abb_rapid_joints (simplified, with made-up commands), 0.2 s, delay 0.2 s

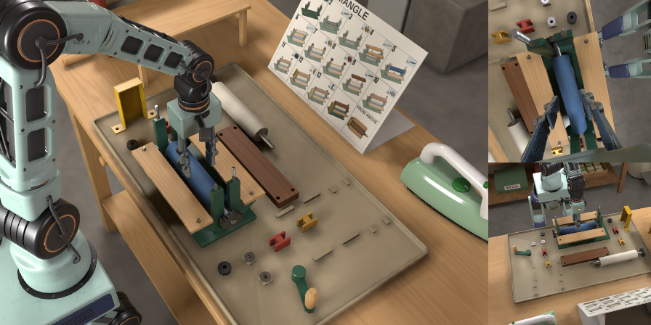R joints -24 9 -14 124 4 47 98, 391 72 140, -1 1 -100, -100 0 1, 49. Torso joints 368. Base. Camera -9 -695 1112, 37 55 -75, 83 -56 0
MoveAbsJ [-24.1,9.2,-14.1,123.9,3.5,47.5,98.0], v10, fine, tool0;
g_MoveTo 48.9;
Set_torso [368.2];
Set_base [0.0,0.0,0.0];

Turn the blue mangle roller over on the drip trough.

MoveAbsJ [-23.9,10.4,-14.0,124.6,4.0,45.7,97.5], v40, fine, tool0;
Set_base [-0.1,0.1,0.0];
